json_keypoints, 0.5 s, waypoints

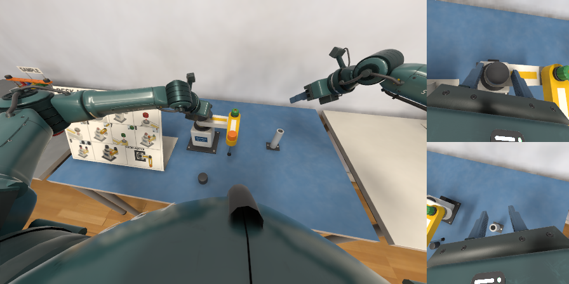R 612 -226 240, 56 34 -75, 52 -86 0, 45. L 556 131 170, 65 -11 -75, -18 -98 -1, 61. Base. Head 9 49. Camera 106 12 530, 64 10 -76, 16 -99 0
{"right": {"points": [545.2, -266.7, 330.4, 595.7, -197.8, 240.1, 629.3, -253.4, 239.9]}, "left": {"points": [478.2, 144.0, 261.0, 548.5, 90.7, 170.1, 562.9, 170.7, 170.7]}, "base": [0.0, 0.0, 0.000], "head": [0.160, 0.860]}

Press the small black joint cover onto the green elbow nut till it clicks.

{"right": {"points": [532.8, -219.2, 337.2, 574.0, -139.7, 247.0, 621.4, -209.0, 246.6]}, "left": {"points": [479.1, 143.9, 308.2, 549.5, 90.6, 217.4, 563.9, 170.6, 218.0]}, "base": [0.0, 0.1, 0.000]}
